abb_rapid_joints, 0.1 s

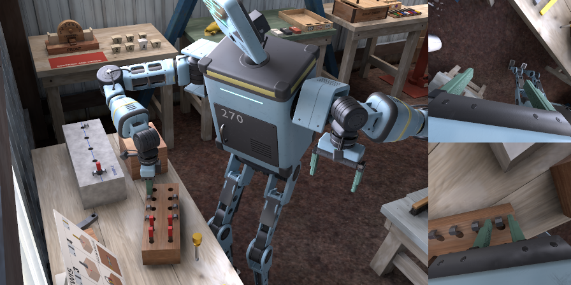R joints 103 47 -106 119 -103 74 -57, 396 -204 83, 0 0 -100, -76 -65 0, 34. L joints 34 101 11 128 -65 104 -139, 290 405 361, 0 0 -100, 0 -100 0, 110. Torso joints 471. Base. Camera 1240 649 1095, -68 -47 -56, -58 81 3
T_ROB_R: MoveAbsJ [102.7,47.4,-106.1,118.7,-103.2,74.4,-57.0], vmax, fine, tool0;
T_ROB_R: g_MoveTo 34.5;
T_ROB_L: MoveAbsJ [33.8,101.0,10.7,128.2,-64.5,103.6,-139.2], vmax, fine, tool0;
T_ROB_L: g_MoveTo 110.0;
Set_torso [470.9];
Set_base [0.0,0.0,0.0];

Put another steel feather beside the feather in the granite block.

T_ROB_R: MoveAbsJ [102.6,47.3,-106.1,118.6,-103.3,74.3,-57.0], vmax, fine, tool0;
T_ROB_R: g_MoveTo 0.5;
Set_base [0.0,0.1,0.0];
